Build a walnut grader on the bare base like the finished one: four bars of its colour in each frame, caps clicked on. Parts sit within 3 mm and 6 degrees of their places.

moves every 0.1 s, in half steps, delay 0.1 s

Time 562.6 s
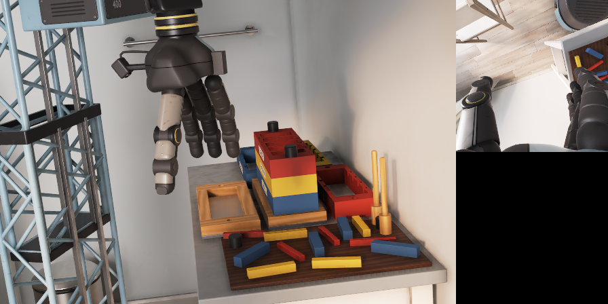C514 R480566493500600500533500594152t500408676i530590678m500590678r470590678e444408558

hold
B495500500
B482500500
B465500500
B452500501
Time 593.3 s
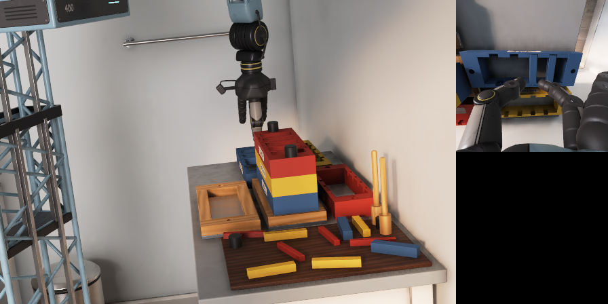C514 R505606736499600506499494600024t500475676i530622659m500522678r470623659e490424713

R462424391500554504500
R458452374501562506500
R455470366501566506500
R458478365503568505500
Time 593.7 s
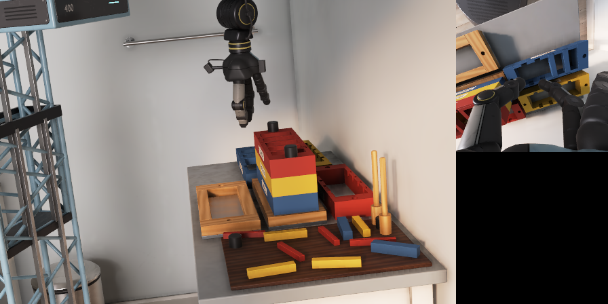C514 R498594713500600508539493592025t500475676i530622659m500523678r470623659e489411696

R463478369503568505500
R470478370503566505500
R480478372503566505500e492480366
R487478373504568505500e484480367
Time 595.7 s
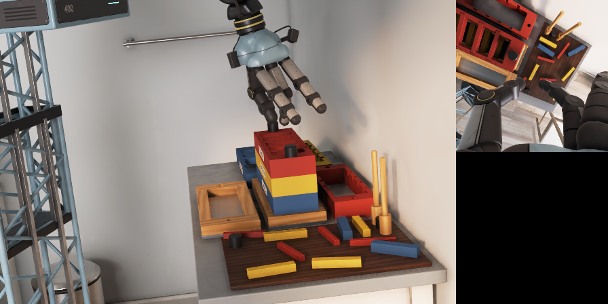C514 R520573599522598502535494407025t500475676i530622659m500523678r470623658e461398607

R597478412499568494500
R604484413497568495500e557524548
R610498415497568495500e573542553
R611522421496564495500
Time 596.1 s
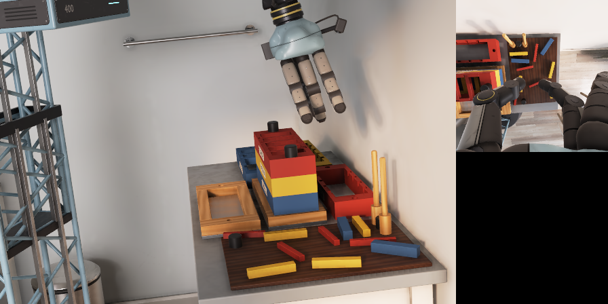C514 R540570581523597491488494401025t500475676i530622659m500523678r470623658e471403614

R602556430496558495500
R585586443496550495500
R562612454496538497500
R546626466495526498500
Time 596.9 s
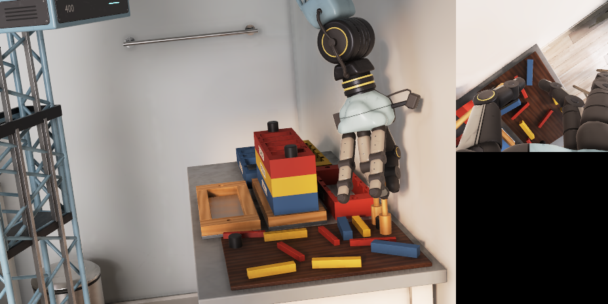C514 R563611565519596480446493416025t500475676i530622659m500523678r470623658e498450621

R499594503
R497562504
R496528502
hold
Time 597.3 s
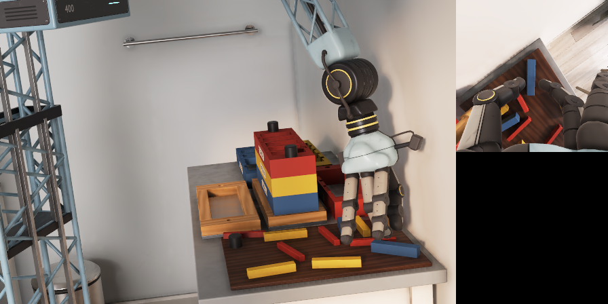C514 R563625565519596479446493416025t500475676i530622659m500523678r470623658e500462621

hold
hold
hold
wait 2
R500514500
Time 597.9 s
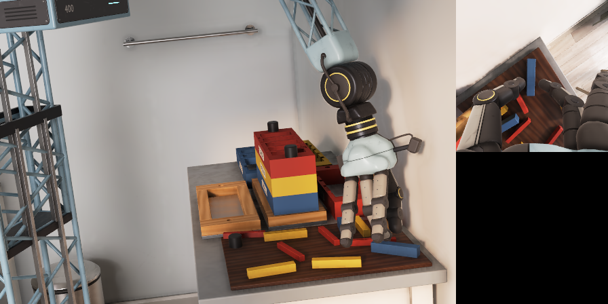C514 R563625565519596479446493416025t500475676i530622659m500523678r470623658e500462621

R500526500499500498500
R500536500
R500532500
R498520501
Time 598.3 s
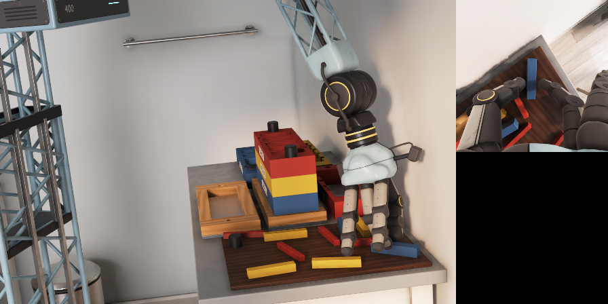C514 R563631565520596479446493416025t500475676i530622659m500523678r470623658e500468620

R500508500
R500500500
Rt500503500i500503497m500497500r500502498
Rt500506500m500494500
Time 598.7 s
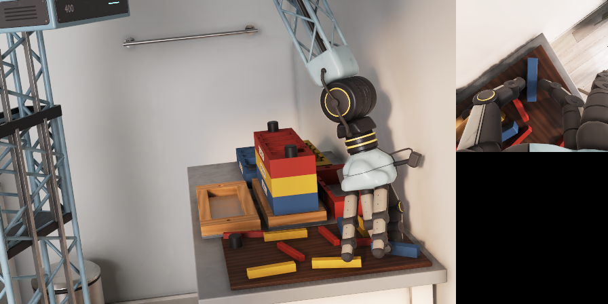C514 R563631565520596479446493416024t500475676i530622659m500523678r470623659e500468620

hold
Rt500506500i500503497m500494500r500502498
Rt500502499m500497499
Rt500502499i500501499m500496498r500500499
Ri500499500r500499501
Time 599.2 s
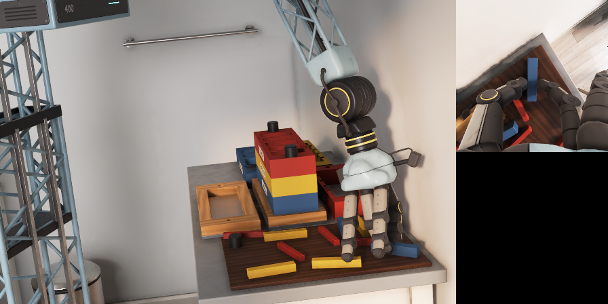C514 R563632565520596479446493416016t500479676i530620661m500519678r470620661e500468620

Rr500499501
Ri500501499
hold
Ri500503497r500499500
hold
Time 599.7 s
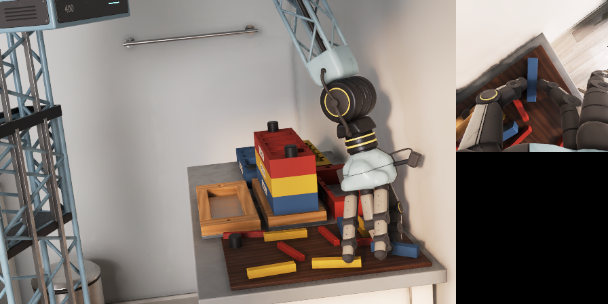C514 R563632565520596479446493416016t500479676i530616665m500519678r470619662e500468620

R500498500
R500496500r500497503
R500484500
R500470500
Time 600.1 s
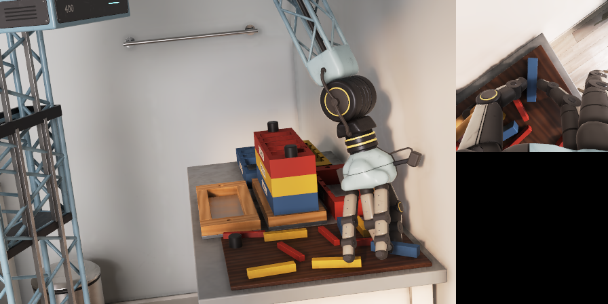C514 R563631565520596479446493416016t500479676i530613666m500519678r470617664e500467620

R500442500r500502498
R499410503
R498382505e483390506
R495366513e477376511
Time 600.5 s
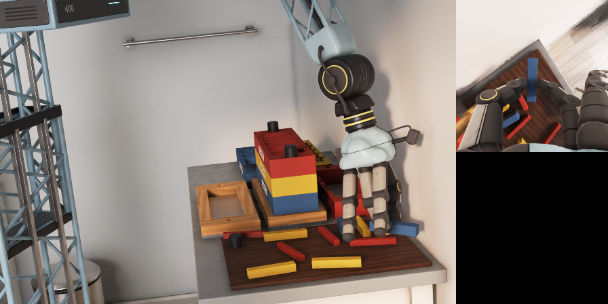C514 R563615565520595478446493416016t500479676i530613667m500519678r470615665e498452621

R491362522501498502500e475374526
R488362535501496502500e473374540
R482372554501494502500e471378550
R474386575501492502500
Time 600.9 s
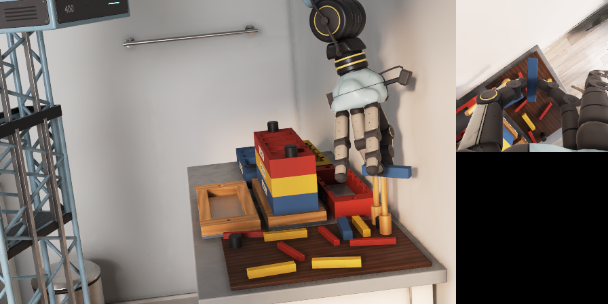C514 R560588572521595479448493415016t500479676i530613667m500519678r470615666e493427627

R465412597499488503500
R460442618499486503500
R455468631499484503500
R452484635499484503500
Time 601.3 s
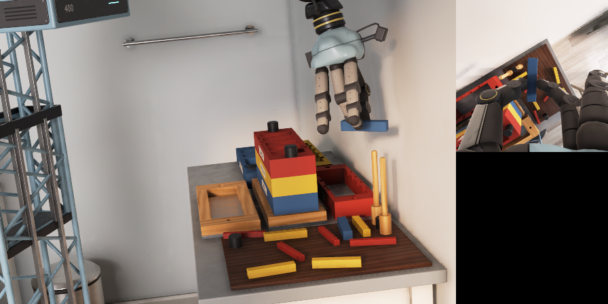C514 R552574594523595480455492411016t500479676i530613667m500519678r470615666e488409641

R452490635499486503500
R451490636499486503500
R451490637499484503500
R452490635498484501500
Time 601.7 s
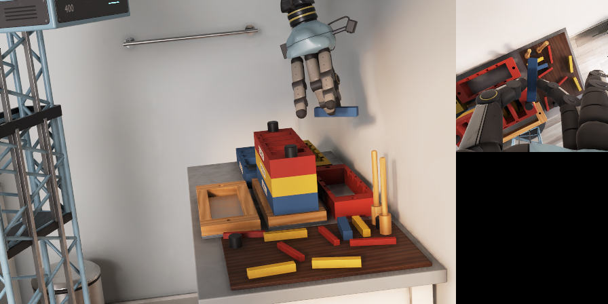C514 R543572620524595481465490407016t500479676i530613667m500519678r470615666e485401658

R453492632498486501500
R452492635499486503500
R452490635499484503500
R452490635498484501500
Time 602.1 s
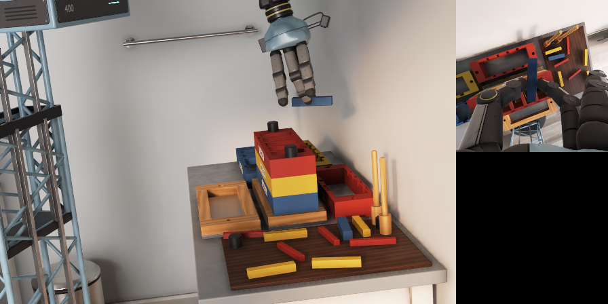C514 R532570650525595483477489403016t500479676i530613667m500519678r470615666e481395678

R453490632498484501500
R454490629498486501500
R454490629498486501500
R453490632498486501500
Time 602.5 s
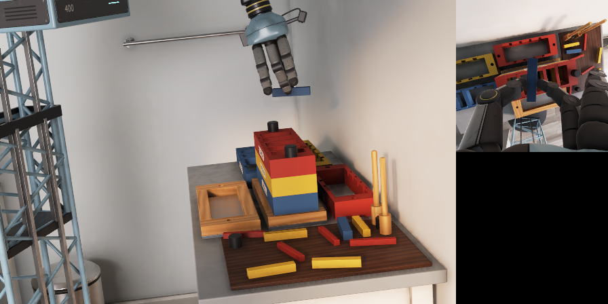C514 R523568673527595484485487402016t500479676i530613667m500519678r470615666e473392699

R453490632498484501500e446488595
R455490631498484501500e445488587
R454494629498486501500e443494588
R452502635498486501500e444502594
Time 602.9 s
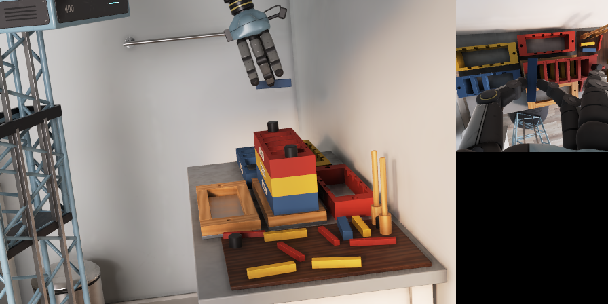C514 R514566699528595485495486401016t500479676i530613667m500518678r470615666e462390718

R453524628498486501500e463520583
R461560611500486500500e500546564
R470594588501490502500e541574542
R478618564501492502500e577596520
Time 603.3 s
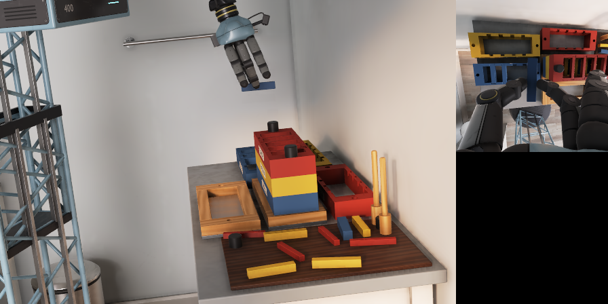C514 R506577722529595486504485401016t500479676i530613667m500518678r470615666e460399733

R486628545500496500500
R491634527502496499500
R495634516
R499628507
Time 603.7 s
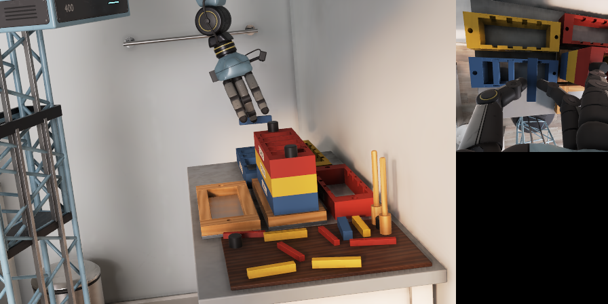C514 R503603729529595487507484402016t500479676i530613667m500518678r470615666e476422736

R499612503502500499500
R499584498
R499552498
R501524497
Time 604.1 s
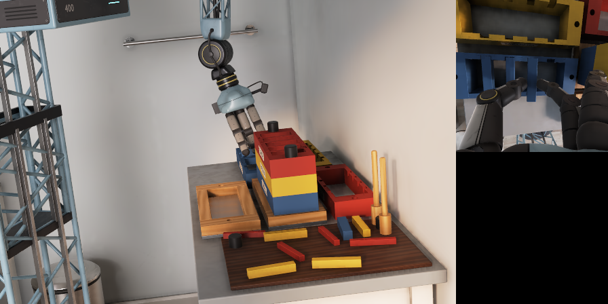C514 R503621729529595487507484402016t500479676i530613667m500518678r470614666e485440735

hold
hold
R500498500
hold
hold
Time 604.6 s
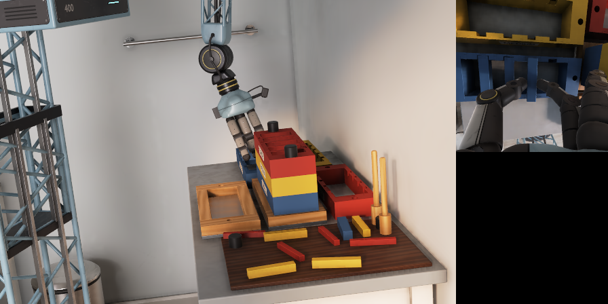C514 R503622729530595487507485401016t500479676i530613667m500518678r470614666e486441734

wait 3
R502502499
R502504499
R502506499
R500506500
Re496504506
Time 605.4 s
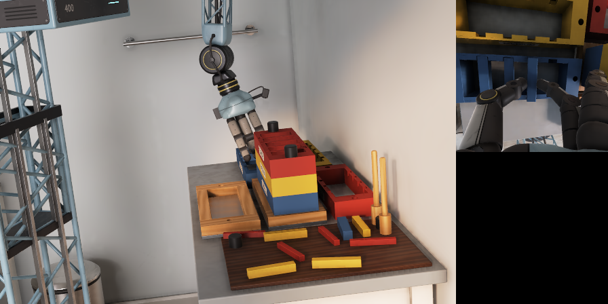C514 R504623729530595487507485401016t500479676i530613667m500518678r470614666e486442734

hold
R499502498504500500500
R500502496509500500500
R500504491513500500500
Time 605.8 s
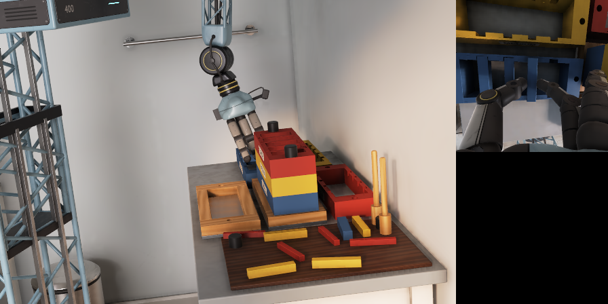C514 R503624729529595490507487401016t500479676i530613667m500519678r470614666e489442731

R501500493515500499500
R500500496513500500500
R501502497
R500506500
